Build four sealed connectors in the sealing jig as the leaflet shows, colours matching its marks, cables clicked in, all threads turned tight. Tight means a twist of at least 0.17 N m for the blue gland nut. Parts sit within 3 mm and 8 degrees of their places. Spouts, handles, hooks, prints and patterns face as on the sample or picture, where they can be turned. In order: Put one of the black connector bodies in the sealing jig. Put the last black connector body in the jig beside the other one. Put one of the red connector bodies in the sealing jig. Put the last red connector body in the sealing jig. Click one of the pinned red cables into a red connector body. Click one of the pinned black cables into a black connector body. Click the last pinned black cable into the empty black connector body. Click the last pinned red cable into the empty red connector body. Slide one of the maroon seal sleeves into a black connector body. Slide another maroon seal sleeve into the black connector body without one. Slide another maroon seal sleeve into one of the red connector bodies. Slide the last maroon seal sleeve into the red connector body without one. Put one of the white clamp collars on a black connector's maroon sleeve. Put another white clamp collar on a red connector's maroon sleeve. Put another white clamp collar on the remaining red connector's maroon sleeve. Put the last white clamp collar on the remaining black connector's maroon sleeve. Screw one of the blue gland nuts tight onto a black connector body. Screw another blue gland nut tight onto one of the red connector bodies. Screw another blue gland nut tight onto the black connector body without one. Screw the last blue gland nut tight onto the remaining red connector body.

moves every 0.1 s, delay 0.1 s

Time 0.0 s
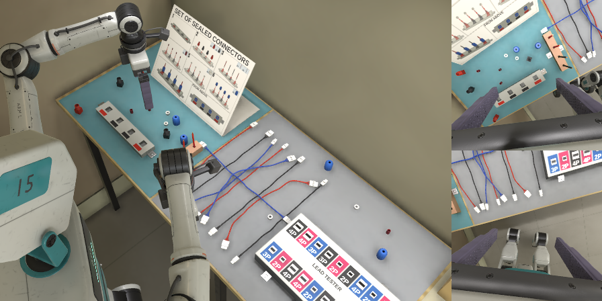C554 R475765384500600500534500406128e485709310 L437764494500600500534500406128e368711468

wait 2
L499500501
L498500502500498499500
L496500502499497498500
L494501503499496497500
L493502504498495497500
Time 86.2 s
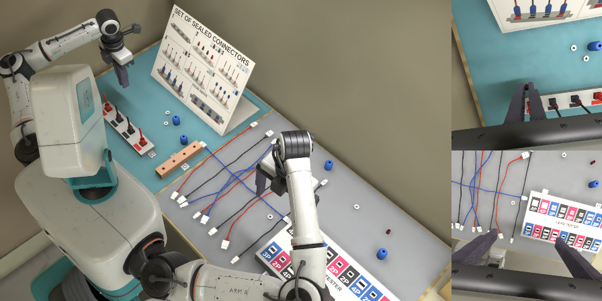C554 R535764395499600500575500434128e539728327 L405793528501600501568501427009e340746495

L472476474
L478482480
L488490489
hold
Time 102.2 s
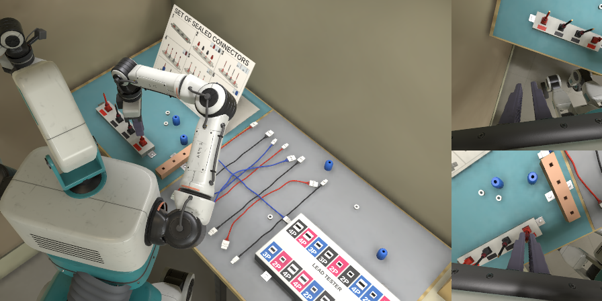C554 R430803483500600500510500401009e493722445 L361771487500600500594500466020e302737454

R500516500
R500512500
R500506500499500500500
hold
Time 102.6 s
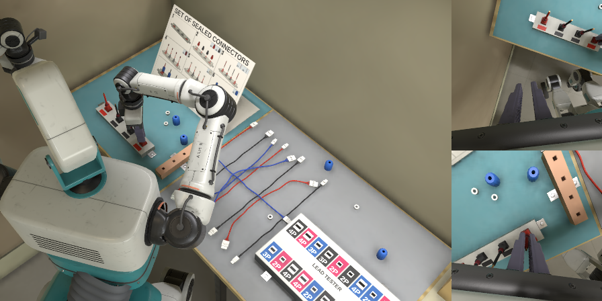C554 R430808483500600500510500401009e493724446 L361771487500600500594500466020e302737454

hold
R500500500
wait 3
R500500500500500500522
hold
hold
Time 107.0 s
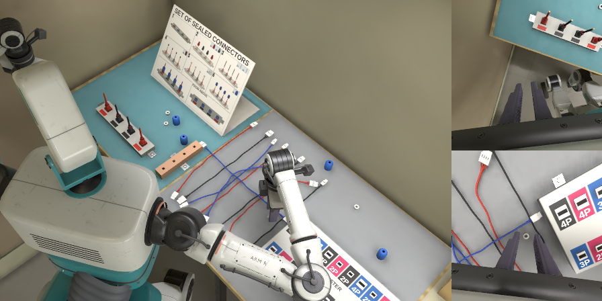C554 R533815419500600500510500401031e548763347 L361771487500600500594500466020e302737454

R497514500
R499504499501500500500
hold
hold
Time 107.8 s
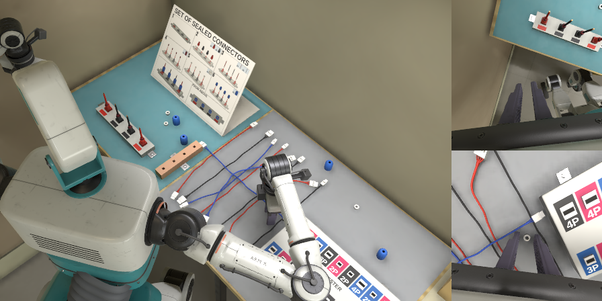C554 R532819419500600500511500401025e547763346 L361771487500600500594500466020e302737454

hold
hold
R500498500
R499485501
R497471504
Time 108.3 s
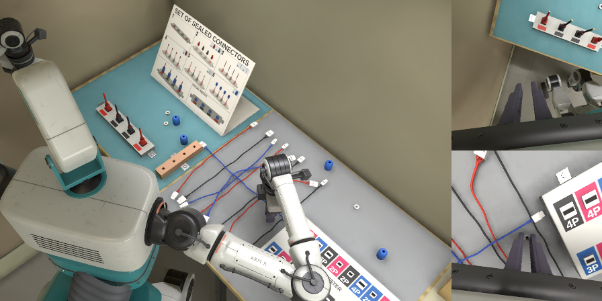C554 R532818419500600500510500401014e548763347 L361771487500600500594500466020e302737454

R490463511
R482461518
R474465525
R469471529
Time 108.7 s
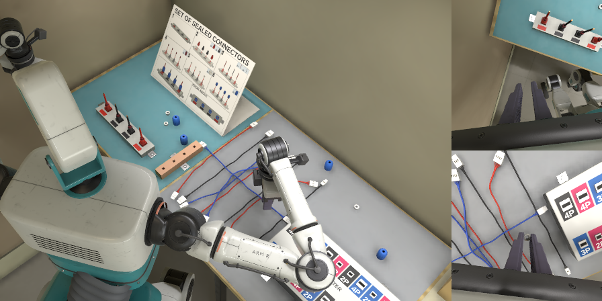C554 R527801425501600500510500401014e552752359 L361771487500600500594500466020e302737454

R466478532
R465483534e499461545
R463487535e494461546
R462490534e489465546
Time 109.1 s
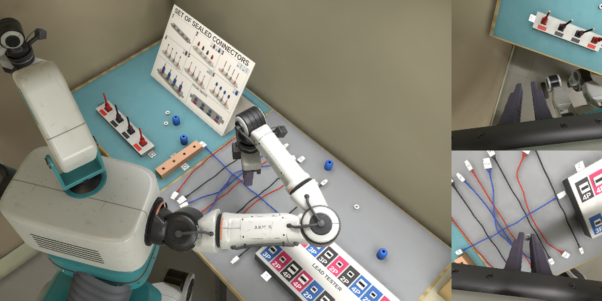C554 R511792439501600499510499401014e552735381 L361771487500600500594500466020e302737454

R461493534
R461494534
R460496534
R459497533e475481543
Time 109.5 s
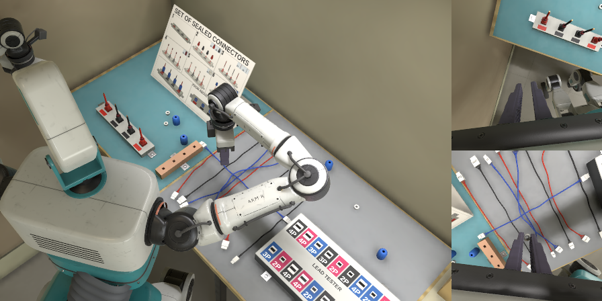C554 R491789455501600499510499401014e543723402 L361771487500600500594500466020e302737454

R459498532e472483541
R458499530e470487540
R458500530e468491538
R457500529e466493536
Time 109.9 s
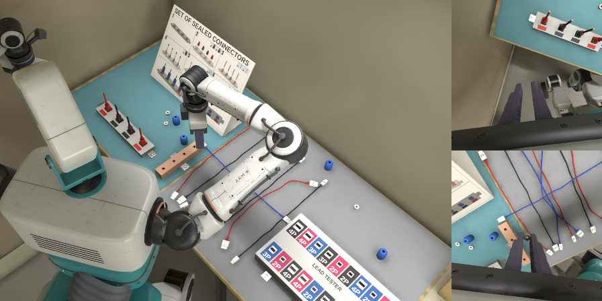C554 R475788466501600499510499401014e529717420 L361771487500600500594500466020e302737454

R456501528e464496534
R455501527e462498531
R455502526e460500529
R455502525e459501526
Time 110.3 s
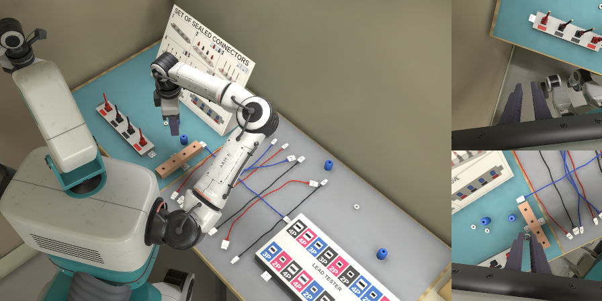C554 R455788478501600499510499401014e511715434 L361771487500600500594500466020e302737454

R455502524e457504524
R454502524e455506521
R454503524e453508518
R455502523e453509514
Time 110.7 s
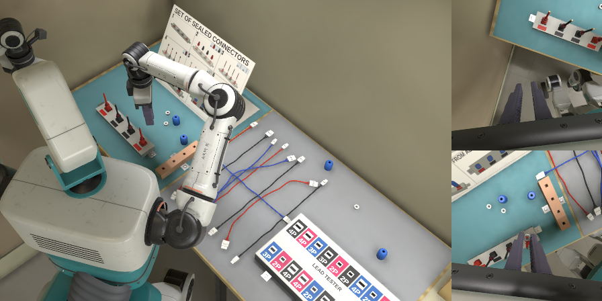C554 R434789488501600499510499401014e490718444 L361771487500600500594500466020e302737454

R463501519
R473501514
R486500508
R496500503
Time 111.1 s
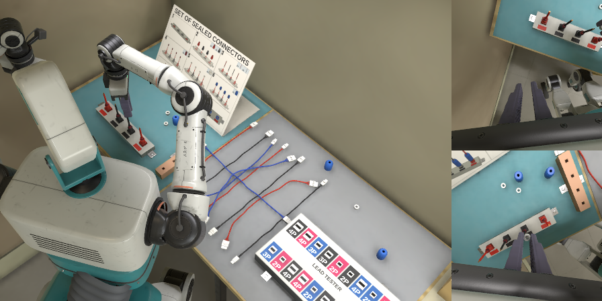C554 R419790495501600500510500401014e476722447 L361771487500600500594500466020e302737454

hold
hold
hold
hold
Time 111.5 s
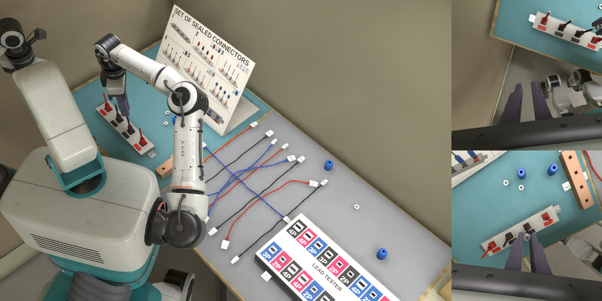C554 R419790496500600500510500401014e476722447 L361771487500600500594500466020e302737454

R500507500
R500514500
R500516500
R500515499
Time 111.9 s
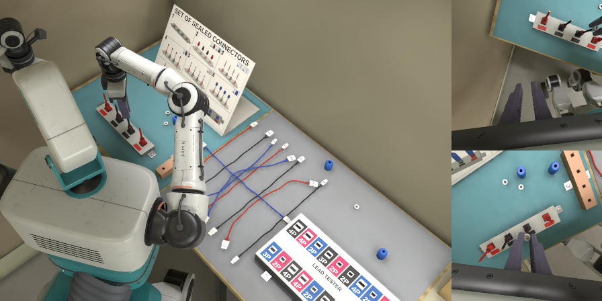C554 R419795496500600500510500401014e476724447 L361771487500600500594500466020e302737454

R500520499
R500525500
R500523500
R499517500499500501500
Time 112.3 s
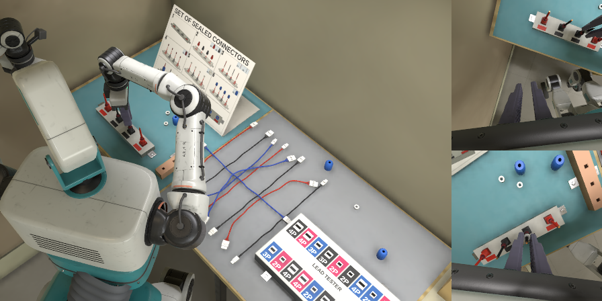C554 R419804496500600500510500401014e477728449 L361771487500600500594500466020e302737454

R500509500
R500503500500500500500
hold
hold
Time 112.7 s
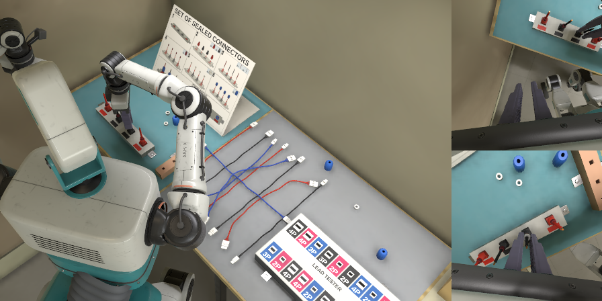C554 R419806495500600499510500401014e477729449 L361771487500600500594500466020e302737454

R500500500
hold
hold
hold
R500500500500500500517
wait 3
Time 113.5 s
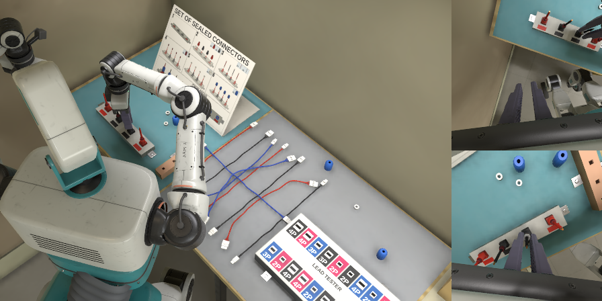C554 R419806495500600499510499401031e477729449 L361771487500600500594500466020e302737454

R500495500
R500481501
R502469500
R507468497
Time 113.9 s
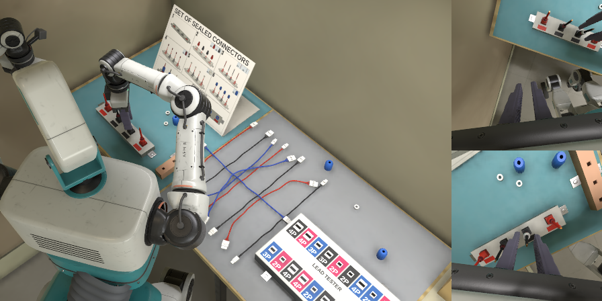C554 R419800496500600500510500401031e477726448 L361771487500600500594500466020e302737454

R516474494
R532483488
R544489483
R549492481
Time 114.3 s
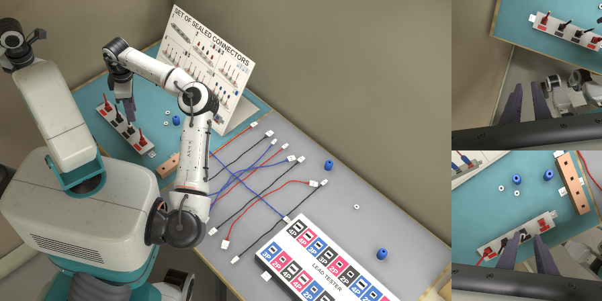C554 R432790491500600500510500401031e491720444 L361771487500600500594500466020e302737454

R550494480e548490479
R551496480
R551496480
R551497480
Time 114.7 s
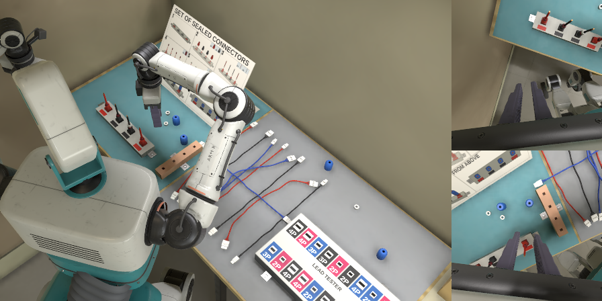C554 R451788484499600500510500401031e512717434 L361771487500600500594500466020e302737454

R551497480
R551497480e537502468
R550498480e534503466
R550499480e532507465
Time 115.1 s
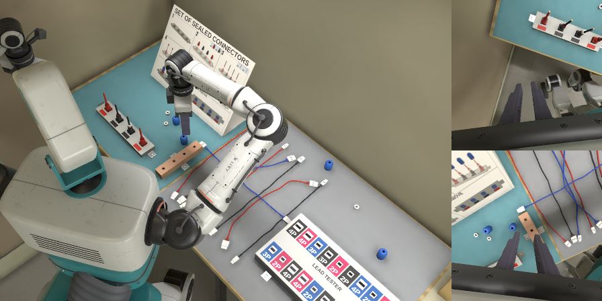C554 R474786475499600500510500401031e530718420 L361771487500600500594500466020e302737454

R551499480e530510465
R550499480e527511464
R550499480
R550500480
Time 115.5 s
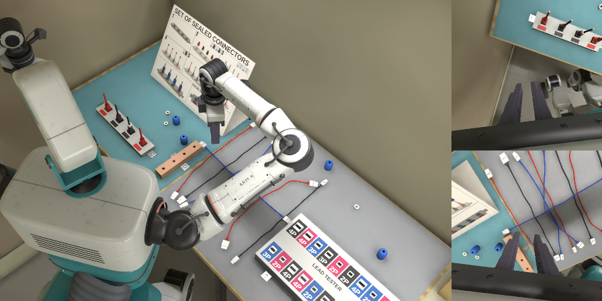C554 R496786467499600500510500401031e543724404 L361771487500600500594500466020e302737454

R550501480
R551501481500500499500
R551501481e512516467
R550502480e509515469
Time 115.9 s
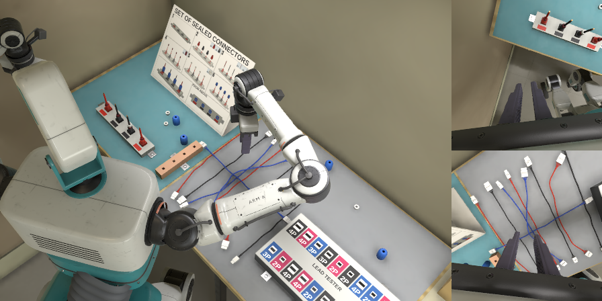C554 R519786458499600500510500401031e550732389 L361771487500600500594500466020e302737454

R550503480e507515471
R550504481
R550505480
R550506480
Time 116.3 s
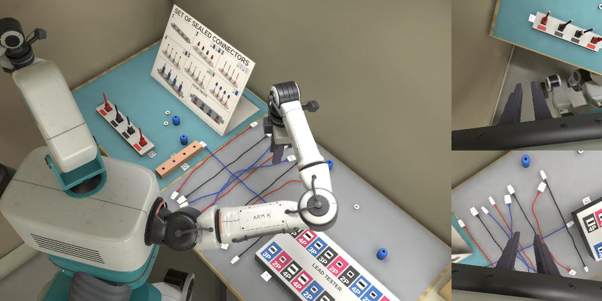C554 R544788449499600500511500401031e553739376 L361771487500600500594500466020e302737454

R550506481
R550508481
R550510481
R549511481
